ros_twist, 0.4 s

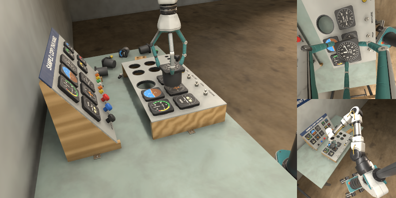R 159 -634 1005, 0 0 -100, 16 99 0, 89, tips 0 -51 199, 43 26 199, -44 26 199. Base. Camera 988 -411 1392, -79 -31 -53, -32 94 -8

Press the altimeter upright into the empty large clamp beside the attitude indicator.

twist: {linear: {x: -0.082, y: -0.230, z: -0.041}, angular: {x: -0.01, y: -0.01, z: -0.02}}
gripper: {position: 0.074}
thumb: {thumb_x: 0.000, thumb_y: 0.000, thumb_z: 0.000}
index: {index_x: 0.000, index_y: 0.000, index_z: 0.000}
middle: {middle_x: 0.000, middle_y: 0.000, middle_z: 0.000}
cmd_vel: {linear: {x: 0.000, y: 0.000}, angular: {z: 0.000}}
